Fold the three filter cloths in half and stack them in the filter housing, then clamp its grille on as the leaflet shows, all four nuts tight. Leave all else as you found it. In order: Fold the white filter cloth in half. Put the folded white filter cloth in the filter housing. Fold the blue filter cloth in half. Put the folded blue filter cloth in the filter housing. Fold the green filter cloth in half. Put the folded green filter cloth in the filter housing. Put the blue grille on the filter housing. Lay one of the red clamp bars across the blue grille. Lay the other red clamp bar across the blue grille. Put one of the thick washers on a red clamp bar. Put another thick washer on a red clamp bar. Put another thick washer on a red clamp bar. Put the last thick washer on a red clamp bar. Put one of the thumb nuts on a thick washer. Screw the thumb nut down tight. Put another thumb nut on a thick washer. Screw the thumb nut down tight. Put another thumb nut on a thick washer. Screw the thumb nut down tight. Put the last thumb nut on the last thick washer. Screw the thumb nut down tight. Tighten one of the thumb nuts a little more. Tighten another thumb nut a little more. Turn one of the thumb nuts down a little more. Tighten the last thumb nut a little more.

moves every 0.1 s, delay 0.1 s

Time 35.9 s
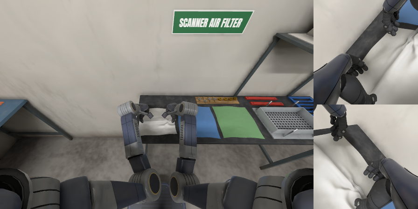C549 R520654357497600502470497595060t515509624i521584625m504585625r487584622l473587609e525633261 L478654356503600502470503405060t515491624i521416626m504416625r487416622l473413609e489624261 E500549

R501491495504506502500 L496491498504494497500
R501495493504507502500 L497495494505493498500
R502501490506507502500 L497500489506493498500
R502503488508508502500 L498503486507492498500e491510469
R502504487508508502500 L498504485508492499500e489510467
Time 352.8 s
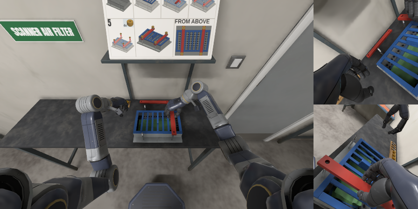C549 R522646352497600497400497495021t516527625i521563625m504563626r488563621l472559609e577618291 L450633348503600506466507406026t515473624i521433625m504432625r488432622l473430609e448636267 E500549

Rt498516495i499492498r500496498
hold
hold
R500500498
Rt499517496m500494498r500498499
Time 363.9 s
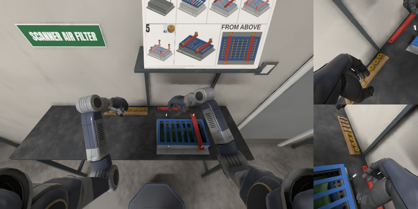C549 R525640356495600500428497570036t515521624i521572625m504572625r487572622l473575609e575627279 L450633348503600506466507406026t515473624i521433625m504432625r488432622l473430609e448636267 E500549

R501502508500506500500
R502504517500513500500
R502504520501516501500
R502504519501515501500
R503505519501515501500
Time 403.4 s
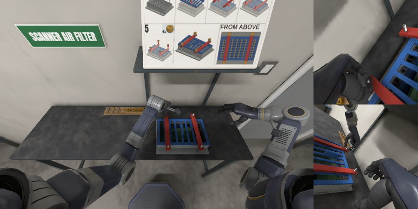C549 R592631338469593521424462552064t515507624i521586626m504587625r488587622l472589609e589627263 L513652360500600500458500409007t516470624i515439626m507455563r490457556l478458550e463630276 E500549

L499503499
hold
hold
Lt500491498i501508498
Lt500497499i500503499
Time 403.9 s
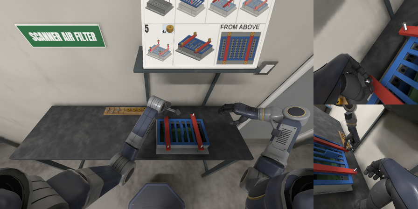C549 R592631338469593521424462552064t515507624i521586626m504587625r488587622l472589609e589627263 L513653360500600500458500409008t516470624i515439626m507455563r490457556l478458550e463630276 E500549

Lt500501500i500499500
Lt501502500i500498500
Lt501503500i500497500
Lt500504500i499496500
Lt499508500i499492500m500500502r500502504l500502504
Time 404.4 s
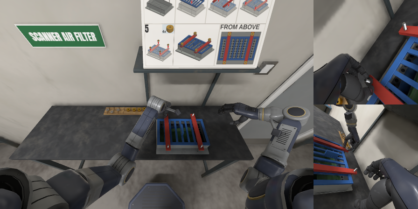C549 R592631338469593521424462552064t515507624i521586626m504587625r488587622l472589609e589627263 L513653360500600500458500409012t517473624i515436626m507455563r490457556l478458550e463630276 E500549

Lt499508500i500494500m500501507r500501503l500501503
Lt498505500m500501505r500502507l501502505
Lt499499500m500502505r500501504l501501502
Lm500501504r500500504l500500502
Lr500500502l500500502
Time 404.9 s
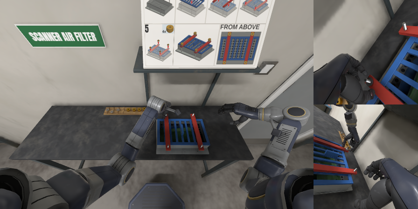C549 R592631338469593521424462552064t515507624i521586626m504587625r488587622l472589609e589627263 L513653360500600500458500409020t515478624i515429626m507458571r490459563l478460556e463630276 E500549

Lm500500502r500500502
Lt500499500m500499502r500500502
L499498499r500500502l500500502
L499491499r500501501
L499484499r500501501l501500501
L499481499
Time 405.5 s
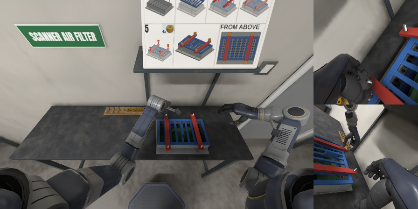C549 R592631338469593521424462552064t515507624i521586626m504587625r488587622l472589609e589627263 L513651360500600500458500409019t515477624i515429626m507457574r490460566l478460559e463630276 E500549

L497482499500499500500l501501501
L487487501500495500500
L476492504500491500500
L471494505500489500500
L470495504500488500500
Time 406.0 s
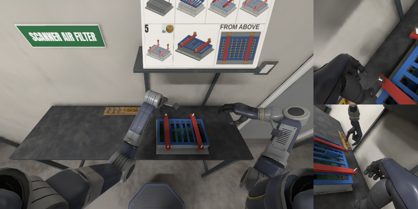C549 R592631338469593521424462552064t515507624i521586626m504587625r488587622l472589609e589627263 L506644362500600500467500406019t515477624i515429626m507457574r490460566l479461560e463629278 E500549

L466499506500485500500
L463503509500483500500
L461505510500482500500
L460506510500482501500
L461506509500482501500
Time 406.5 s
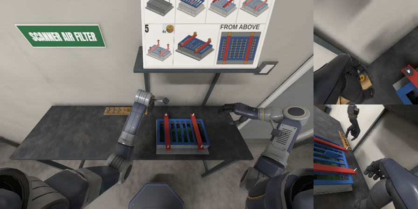C549 R592631338469593521424462552064t515507624i521586626m504587625r488587622l472589609e589627263 L487645366501600500497500400019t515477624i515429626m507457574r490460566l479461560e460631276 E500549

L461506509501482500500
L461505509501482500500
L461505510500482500500
L461505510500482500500
L460505510500482501500
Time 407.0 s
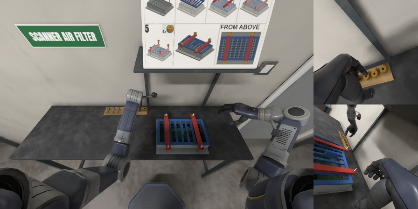C549 R592631338469593521424462552064t515507624i521586626m504587625r488587622l472589609e589627263 L466648372500600500530500405019t515477624i515429626m507457574r490460566l479461560e457631277 E500549

L461505509500482501500
L461505509500482500500e501495509
L461505509500482500500
L461506509500482500500
L461505510501482501500
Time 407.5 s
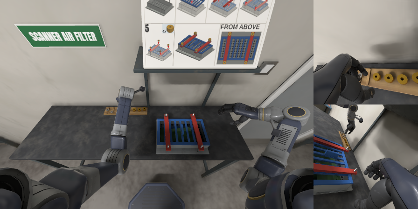C549 R592631338469593521424462552064t515507624i521586626m504587625r488587622l472589609e589627263 L445651377500600500561500421019t515477624i515429626m507457574r490460566l479461560e457628282 E500549

L463506509501483501500
L472510506500488500500
L482514503500493500500
L487515502500496500500
L488515502501497500500
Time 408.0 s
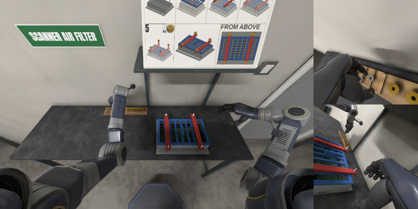C549 R592631338469593521424462552064t515507624i521586626m504587625r488587622l472589609e589627262 L430658381500600500578500437019t515477624i515429626m507457574r490460566l479461560e454625287 E500549

L488515502501496500500
L487516501500496500500
L487516502500496500500
L488515502500496500500
L493508501
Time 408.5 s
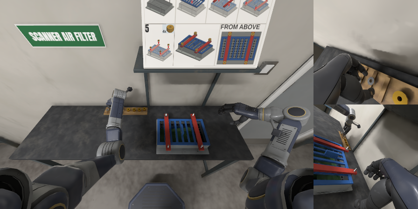C549 R592631338469593521424462552064t515507624i521586626m504587625r488587622l472589609e589627262 L423667383500600500582500443019t515477624i515429626m507457574r490460566l479461560e452624289 E500549

L497502499
hold
hold
hold
L500502499
L500504499
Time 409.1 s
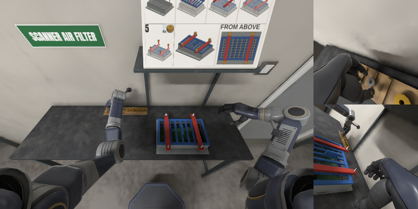C549 R592631338469593521424462552064t515507624i521586626m504587625r488587622l472589609e589627263 L423667383500600500582500443019t515477624i515429626m507457574r490460566l479461560e451624289 E500549

L499504499
L499504499
L499504499
L500503499
hold
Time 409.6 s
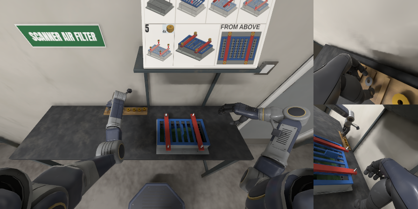C549 R592631338469593521424462552064t515507624i521586626m504587625r488587622l472589609e589627263 L423670383500600500582500443019t515477624i515429626m507457574r490460566l479461560e451624288 E500549

L499500499
L499500498
hold
Lt500496500i500505500
Lt500495500i500506500
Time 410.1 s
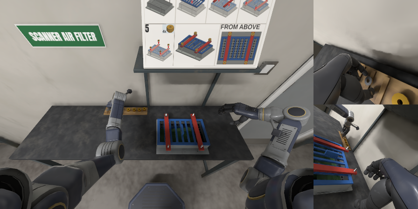C549 R592631338469593521424462552064t515507624i521586626m504587625r488587622l472589609e589627263 L423670383500600500582500443018t515476624i515430626m507457574r490460566l479461560e451625288 E500549

Lt500495500i500506500
Lt500496500i500507500
Lt500496500i501507500
Lt500496500i501507500
L499500499t500498500i501504499
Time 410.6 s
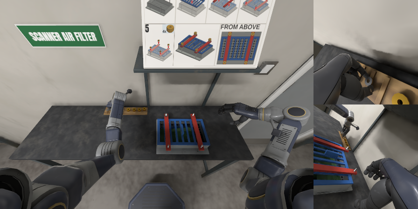C549 R592631338469593521424462552064t515507624i521586626m504587625r488587622l472589609e589627263 L423670383500600500582500443009t515471625i515438626m507457574r490460566l479461560e451624288 E500549

Lt500494498i501508497m500500499r500500498l500499498
Lt501489497i502511496m500500497r500500497l500500497
Li501510497r500500497l501500497
Lt501488497i501510497m500500497r500500497l501500497
Lm500500497r500500497
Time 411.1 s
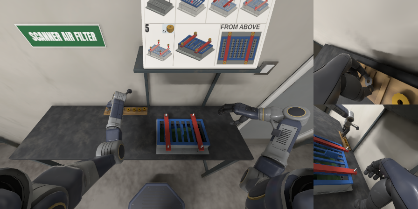C549 R592631338469593521424462552064t515507624i521586626m504587625r488587622l472589609e589627263 L423670383500600500582500443007t515471624i516440626m507456571r490460563l479461557e451624288 E500549

Lt502489497m500500497r500500497l500500498
Lm500500497r500500497l500500498
hold
Lm500500497r500499497l500499498
hold
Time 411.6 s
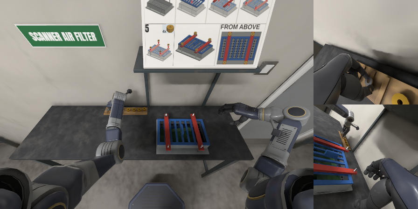C549 R592631338469593521424462552064t515507624i521586626m504587625r488587622l472589609e589627263 L423670383500600500582500443007t515470624i515440626m507456566r490460559l479460553e451624288 E500549

Lm500500497l500499498
Lm500499498r499499499
hold
hold
L499497499m500500499r500499499l500499499
L499495499
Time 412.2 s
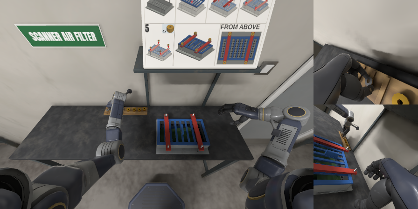C549 R592631338469593521424462552064t515507624i521586626m504587625r488587622l472589609e589627263 L423670383500600500582500443008t516470624i515440626m507455563r490459557l478459551e451624288 E500549

L499492499
L500489499
L500488499
L501487499500501501500
L509483497500505500500
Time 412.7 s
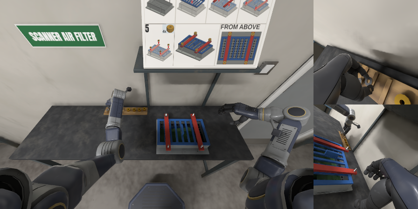C549 R592631338469593521424462552064t515507624i521586626m504587625r488587622l472589609e589627263 L423665383499600500582500443008t516470624i515439626m507455563r490458556l478458551e452624289 E500549

L518477495500510500500
L523475494501513500500
L523475494500513500500
L523475494500513500500
L524476495500513500500
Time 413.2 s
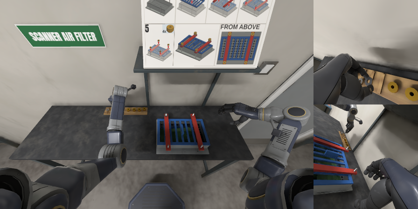C549 R592631338469593521424462552064t515507624i521586626m504587625r488587622l472589609e589627263 L435652381499600501567501426008t516470624i515439626m507455563r490458556l478458551e454626286 E500549

L529485494500514499500
L535492493500515499500
L538496492500515500500
L538497493500515500500
L538497493500515500500
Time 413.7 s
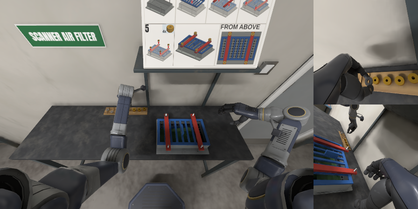C549 R592631338469593521424462552064t515507624i521586626m504587625r488587622l472589609e589627263 L452647378499600501547501412008t516470624i515439626m507455563r490458556l478458551e457628283 E500549

L538496493500514499500
L538496493499514499500
L538496493500515500500
L538496494500515500500
L538497493500515499500
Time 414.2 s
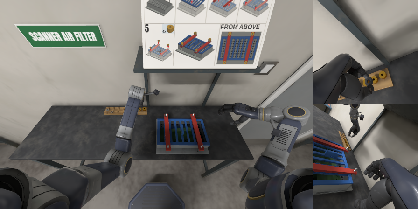C549 R592631338469593521424462552064t515507624i521586626m504587625r488587622l472589609e589627263 L475645375499600501518501402008t516470624i515439626m507455563r490458556l478458551e460628281 E500549

L538496493500515499500
L538496493500515500500
L538496493500514500500
L538496493500514499500
L538496493500515499500
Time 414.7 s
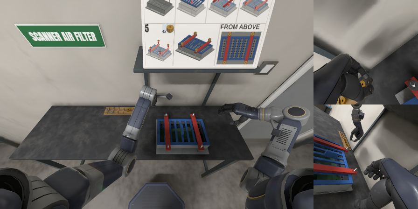C549 R592631338469593521424462552064t515507624i521586626m504587625r488587622l472589609e589627263 L495643372500600500493500400008t516470624i515439626m507455563r490458556l478458551e463627281 E500549

L538496493500515499500
L538496493500515500500
L538496493500515500500
L537498493500513499500
L537500492500512499500
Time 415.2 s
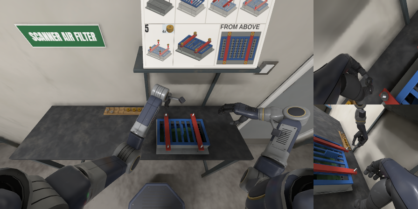C549 R592631338469593521424462552064t515507624i521586626m504587625r488587622l472589609e589627263 L516642369500600500466500406008t516470624i515439626m507455563r490458556l478458551e468624284 E500549

L537500492501512499500
L537501491501512500500
L537501491500512500500
L537500492500512499500
L537500492500512499500
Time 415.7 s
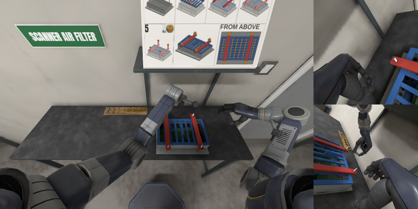C549 R592631338469593521424462552064t515507624i521586626m504587625r488587622l472589609e589627263 L537643365500600500445500416008t516470624i515439626m507455563r490458556l478458551e475619287 E500549

L536501492500511499500
L530504492500509499500
L522507493501506500500
L518508493501505500500
L516508494500504499500
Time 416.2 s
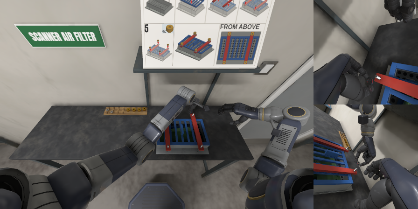C549 R592631338469593521424462552064t515507624i521586626m504587625r488587622l472589609e589627263 L554645362500600500432500427008t516470624i515439626m507455563r490458556l478458551e481612289 E500549

L510504496
L502501498
hold
hold
hold
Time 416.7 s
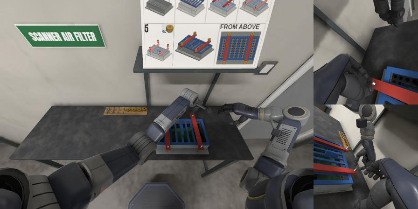C549 R592631338469593521424462552064t515507624i521586626m504587625r488587622l472589609e589627263 L558647361501600500430501428008t516470624i515439626m507455563r490458556l478458551e484611289 E500549

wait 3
L500500499
hold
hold
L499500499
L499501499
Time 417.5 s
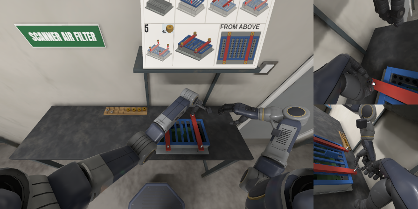C549 R592631338469593521424462552064t515507624i521586626m504587625r488587622l472589609e589627263 L558648361501600500430501428008t516470624i515439626m507455563r490458556l478458551e484610289 E500549

L499501498
L499501498
L499501499
hold
L498500499
